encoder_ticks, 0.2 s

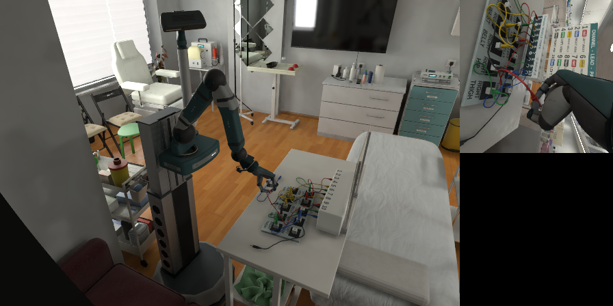R joints -9 28 140 -41 -58, 526 53 1057, 52 -43 -73, 62 78 -2, 1, tips 18 36 106, 19 58 107, 7 45 63. Torso joints 796. Base. Camera 1026 -962 1915, -51 71 -49, 82 57 -3
1945,2363,3646,1580,1387,1,18,36,106,19,58,107,7,45,63,796,0,0,2048

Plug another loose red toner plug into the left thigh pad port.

1907,2308,3625,1618,1335,0,19,43,103,20,51,104,7,45,62,796,0,0,2048
